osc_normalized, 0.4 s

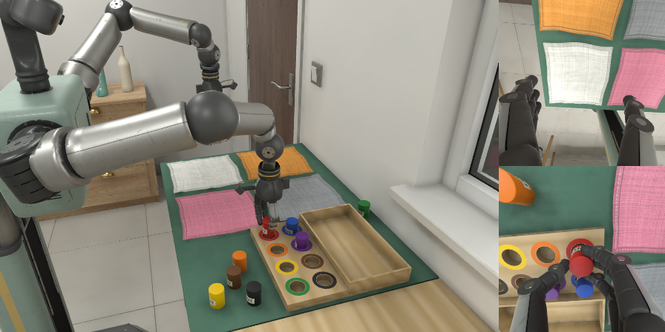R 582 -103 73, 0 1 -100, 0 100 1, 32, tips 0 -26 145, 23 7 147, 0 23 146, -23 8 146. L 520 356 227, 0 0 -100, 0 -100 0, 126, tips 0 76 145, 23 -74 147, 0 -74 147, -23 -74 147. Base. Camera 298 -966 721, 23 86 -46, 96 -27 -2

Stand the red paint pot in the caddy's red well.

[0.003, -0.009, -0.020, 0.000, 0.000, 0.000, 0.73, 0.000, 0.000, 0.000, 0.000, 0.000, 0.000, 0.000, 0.000, 0.000, 0.000, 0.000, 0.000, 0.000, 0.000, 0.000, 0.000, 0.000, 0.000, -1.00, 0.000, 0.000, 0.000, 0.000, 0.000, 0.000, 0.000, 0.000, 0.000, 0.000, 0.000, 0.000, 0.000, 0.000, 0.000]
